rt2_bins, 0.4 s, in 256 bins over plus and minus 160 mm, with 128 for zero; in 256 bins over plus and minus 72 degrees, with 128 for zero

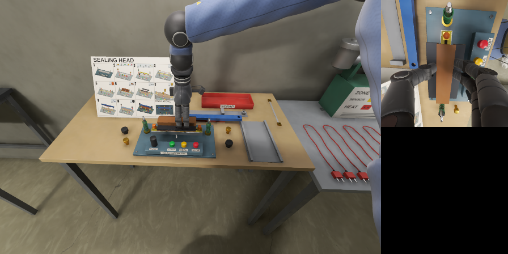R 688 -18 98, 0 0 -100, -99 12 0, 33, tips 0 -28 176, 15 28 178, -15 28 178. Base. Head -4 43. Camera 140 -9 572, 72 -5 -69, -7 -100 0

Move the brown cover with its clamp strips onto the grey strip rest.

0 123 88 187 128 128 128 225 128 128 128 128 128 128 128 128 128 128 128 128 128 128
